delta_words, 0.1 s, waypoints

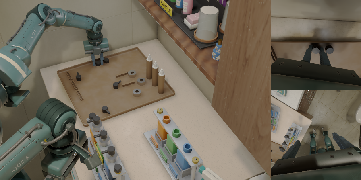R -161 710 472, 0 100 0, -39 0 -92, 110. L -197 1046 1341, 0 100 0, 98 0 22, 25. Base. Camera 1063, -1 67 74, 100 2 0

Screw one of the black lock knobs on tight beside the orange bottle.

L up 20 near 10 close 9 B500500500
